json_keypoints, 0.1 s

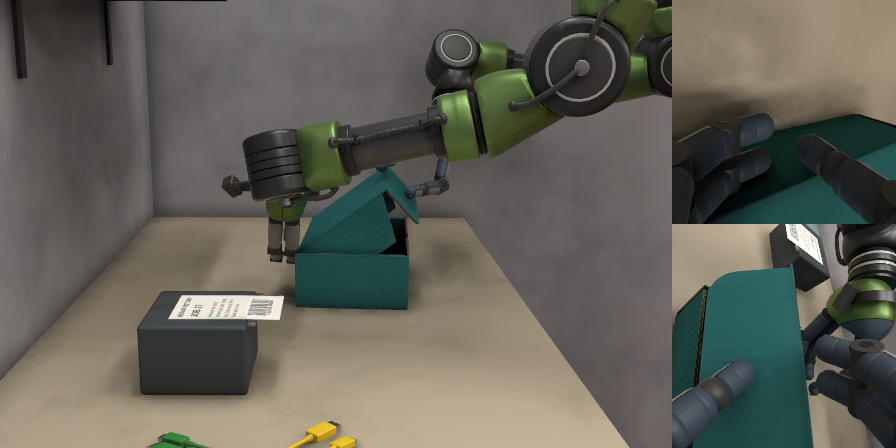R 402 -32 164, 52 72 -46, 64 2 76, 36, tips 0 -27 145, 12 27 146, -12 26 146. L 558 10 70, 9 -57 -82, -3 -82 57, 13, tips 0 16 145, 12 -15 147, -12 -15 147. Base. Camera 381 1118 363, 10 -97 -23, -100 -10 0
{"right": {"points": [339.1, -118.8, 218.8, 383.4, -32.6, 142.7, 419.6, -31.6, 185.6], "thumb": [0.0, -26.8, 145.2], "index": [11.5, 26.5, 146.4], "middle": [-11.5, 26.4, 146.3]}, "left": {"points": [547.2, 78.7, 167.7, 558.0, -3.6, 79.4, 559.0, 23.7, 60.4], "thumb": [0.0, 15.8, 145.4], "index": [11.5, -14.5, 146.6], "middle": [-11.5, -14.6, 146.8]}, "base": [0.0, 0.0, 0.000]}

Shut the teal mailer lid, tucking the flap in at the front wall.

{"right": {"points": [348.4, -119.4, 205.0, 392.4, -33.4, 128.3, 429.4, -32.3, 172.2], "thumb": [0.0, -27.9, 145.5], "index": [11.5, 27.4, 146.5], "middle": [-11.5, 26.9, 146.3]}, "left": {"points": [546.2, 77.6, 166.9, 557.1, -4.4, 78.5, 558.0, 22.5, 59.7], "thumb": [0.0, 15.3, 145.9], "index": [11.5, -14.5, 146.9], "middle": [-11.5, -14.5, 146.9]}}
